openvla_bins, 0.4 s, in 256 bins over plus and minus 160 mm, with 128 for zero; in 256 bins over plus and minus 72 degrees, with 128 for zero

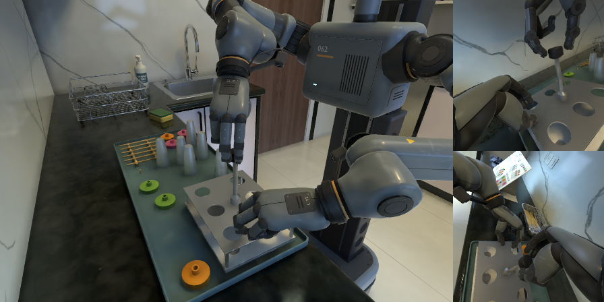R 18 -3 499, 1 87 49, -19 48 -86, 33, tips 17 22 123, 26 71 125, 6 72 124, -13 41 64. L 52 135 475, -36 60 71, 93 18 32, 22, tips 17 -27 123, 25 -66 125, 6 -67 124, -13 -40 67. Base. Camera 428, -2 -88 -48

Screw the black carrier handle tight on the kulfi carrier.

128 127 127 127 68 96 88 128 128 128 128 128 128 128 128 128 128 128 129 128 128 128 128 128 128 76 128 128 128 128 128 128 128 128 128 128 128 128 128 128 128
